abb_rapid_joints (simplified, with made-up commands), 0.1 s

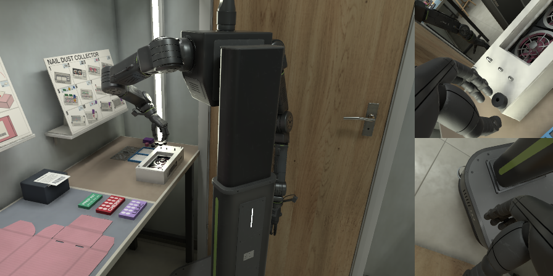R joints 2 22 -119 38 -31 -17 26, 0 -291 511, 28 -49 -82, -41 71 -57, 81, tips 13 -10 103, 18 89 104, 3 90 105, -11 90 102, -24 88 86. L joints 67 27 -102 69 116 -72 -111, 442 111 856, 0 0 -100, 80 61 0, 27, tips 13 -20 104, 20 -59 105, 5 -59 105, -9 -34 56, -18 -33 49. Torso joints 829. Base. Camera -882 588 1400, 81 -46 -36, -48 -88 2
T_ROB_R: MoveAbsJ [1.7,21.8,-118.5,37.5,-30.9,-17.4,26.2], v10, fine, tool0;
T_ROB_R: g_MoveTo 80.6;
T_ROB_R: Set_thumb [12.6,-10.4,103.3];
T_ROB_R: Set_index [17.7,89.0,104.3];
T_ROB_R: Set_middle [3.3,89.6,105.3];
T_ROB_R: Set_ring [-10.5,89.9,102.2];
T_ROB_R: Set_little [-23.7,87.9,85.7];
T_ROB_L: MoveAbsJ [67.2,27.4,-101.8,69.3,116.3,-71.7,-111.2], v10, fine, tool0;
T_ROB_L: g_MoveTo 27.1;
T_ROB_L: Set_thumb [12.6,-19.6,104.1];
T_ROB_L: Set_index [20.2,-59.3,105.5];
T_ROB_L: Set_middle [4.9,-59.2,105.3];
T_ROB_L: Set_ring [-8.6,-33.5,55.6];
T_ROB_L: Set_little [-18.3,-33.3,49.4];
Set_torso [829.4];
Set_base [0.0,0.0,0.0];

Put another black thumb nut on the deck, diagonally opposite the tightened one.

T_ROB_R: Set_thumb [12.5,-10.3,103.3];
T_ROB_L: MoveAbsJ [66.2,29.1,-99.7,69.5,117.2,-66.0,-103.4], v100, fine, tool0;
T_ROB_L: g_MoveTo 27.3;
T_ROB_L: Set_thumb [12.4,-19.4,104.1];
T_ROB_L: Set_index [20.2,-59.4,105.5];
T_ROB_L: Set_middle [4.9,-59.1,105.3];
T_ROB_L: Set_ring [-8.7,-33.4,55.7];
T_ROB_L: Set_little [-18.0,-33.4,49.5];
